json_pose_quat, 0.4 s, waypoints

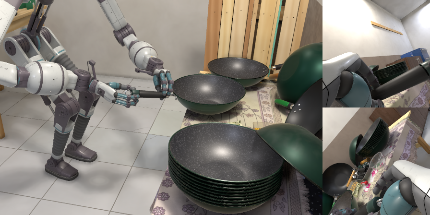R 555 -161 677, 71 68 -19, 65 -73 -21, 45, tips 22 25 154, 30 90 154, 6 90 155. L 656 -55 652, 42 -67 -61, -58 32 -75, 23, tips 21 -37 153, 29 -79 155, 6 -80 154. Base. Camera 1251 -1411 1347, -36 81 -46, 91 42 2
{"right": {"position": [0.555, -0.161, 0.677], "rotation": [0.301, -0.741, -0.210, -0.562], "gripper": 0.045, "thumb": [0.022, 0.025, 0.154], "index": [0.030, 0.090, 0.154], "middle": [0.006, 0.090, 0.155]}, "left": {"position": [0.656, -0.055, 0.652], "rotation": [0.049, -0.382, 0.812, -0.438], "gripper": 0.023, "thumb": [0.021, -0.037, 0.153], "index": [0.029, -0.079, 0.155], "middle": [0.006, -0.080, 0.154]}, "base": [0.000, 0.000, 0.000]}

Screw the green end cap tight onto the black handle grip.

{"right": {"position": [0.552, -0.159, 0.679], "rotation": [0.066, -0.601, -0.473, -0.641], "index": [0.030, 0.091, 0.154], "middle": [0.006, 0.091, 0.155]}, "left": {"position": [0.656, -0.055, 0.651], "rotation": [0.050, -0.383, 0.812, -0.438], "gripper": 0.008, "thumb": [0.025, -0.057, 0.147], "index": [0.029, -0.066, 0.151], "middle": [0.006, -0.075, 0.152]}}
